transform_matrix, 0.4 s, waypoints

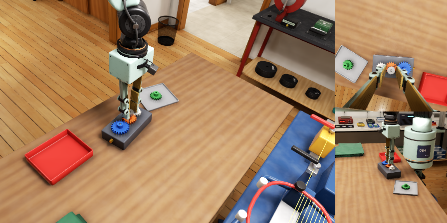R 547 -408 105, 0 0 -100, -99 -12 0, 38. Camera 73 -873 736, 61 39 -68, 64 -76 13
matrix: 0.121 -0.993 0.003 0.547 -0.993 -0.121 0.002 -0.408 -0.002 -0.003 -1.000 0.105; gripper: 0.038

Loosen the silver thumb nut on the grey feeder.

matrix: -0.520 -0.854 0.004 0.547 -0.854 0.520 0.000 -0.408 -0.002 -0.003 -1.000 0.105
